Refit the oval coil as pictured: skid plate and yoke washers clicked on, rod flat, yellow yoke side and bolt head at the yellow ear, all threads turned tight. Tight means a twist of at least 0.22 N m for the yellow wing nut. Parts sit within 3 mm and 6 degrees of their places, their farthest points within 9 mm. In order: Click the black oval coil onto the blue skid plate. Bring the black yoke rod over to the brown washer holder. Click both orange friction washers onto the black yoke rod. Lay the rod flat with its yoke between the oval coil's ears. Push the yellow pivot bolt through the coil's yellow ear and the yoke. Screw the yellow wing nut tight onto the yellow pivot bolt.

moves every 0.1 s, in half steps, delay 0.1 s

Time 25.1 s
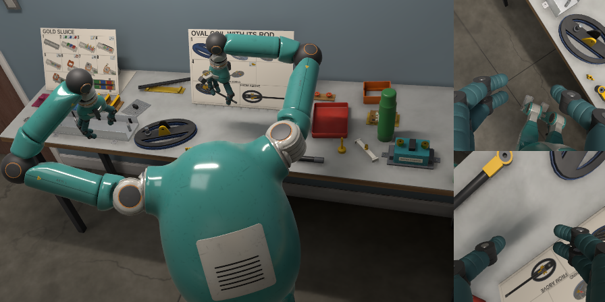C544 R456763592492599512436486576056t500463645i512536646m488536647e533725576 L357734534486595528582495558050t500534645i512467647m488467647e314718482

R603468485507480488500
R602466487508478489500
R601464488508478489500
R602464487508478489500
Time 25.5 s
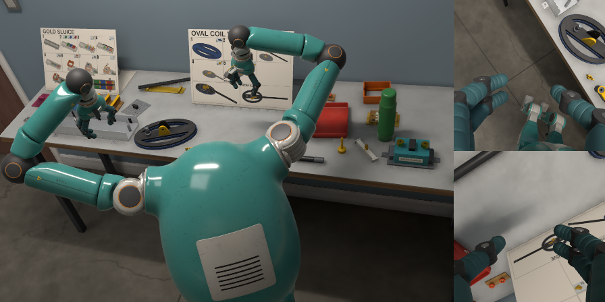C544 R479755590497598517424486563056t500463645i512536646m488536647e550724566 L357734534486595528582495558050t500534645i512467647m488467647e314718482

R600464486506480489500
R600462486506480489500
R600462486508478489500
R596464488508480489500
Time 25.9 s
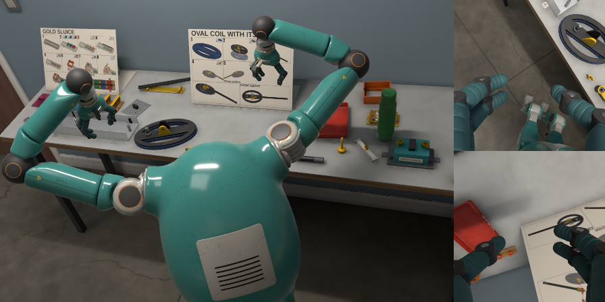C544 R501747588501597523414489549056t500463645i512536646m488536647e564723550 L357734534486595528582495558050t500534645i512467647m488467647e314718482

R590468489508480489500
R571476491507476488500
R548484493509476487500
R522490496508480489500
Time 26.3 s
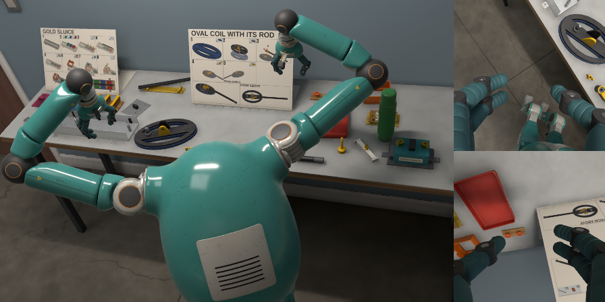C544 R517742586504595530406494534056t500463645i512536646m488536647e572723537 L357734534486595528582495558050t500534645i512467647m488467647e314718482

R506496499506486493500
hold
hold
hold
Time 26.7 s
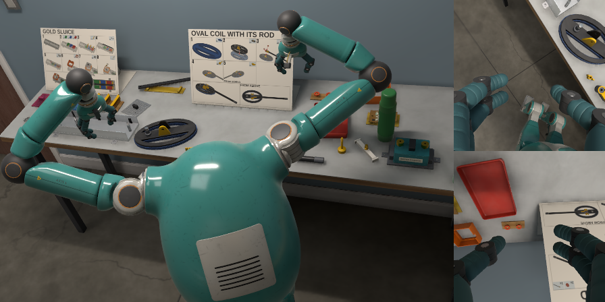C544 R518741586505594532404496527056t500463645i512536646m488536647e572723536 L357734534486595528581495558050t500534645i512467647m488467647e314718482

B500501496
B498503486
B497507472
B495511458
B494515446
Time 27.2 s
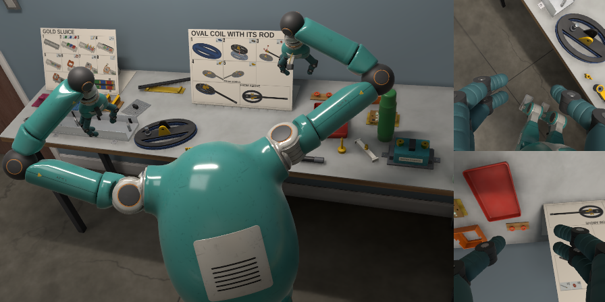C544 R523741580507594532406496533056t500463645i512536646m488536647e575723525 L360734538488595528585495553050t500534645i512467647m488467647e313718491

B493517437
B493518430
B492519428
B492519428
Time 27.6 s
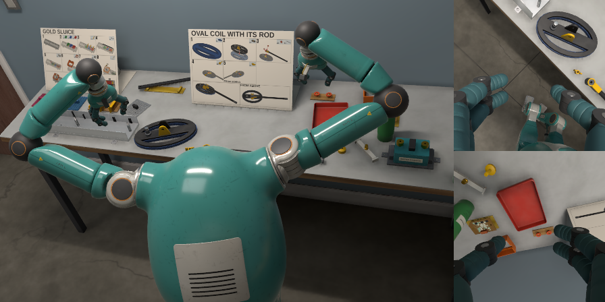C544 R536741560513594530414496551056t500463645i512536646m488536647e576723493 L368734550494595530593495535050t500534645i512467647m488467647e313718514

B493518431
B494516438
B494514447
B495511460
